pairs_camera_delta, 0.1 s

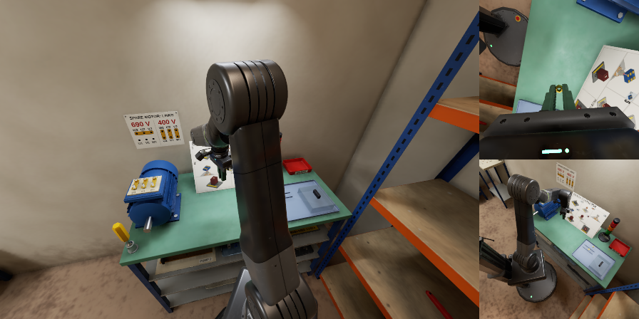R -77 77 758, 0 81 59, -60 -47 65, 12. Base. Camera 739, 0 -81 -59

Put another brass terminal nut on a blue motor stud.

position x=-59 y=-7 z=-18 rotation rx=-0.3 ry=-15.6 rz=-11.4 grip=-12 | base forward=+0 left=+0 turn_left=+0.0
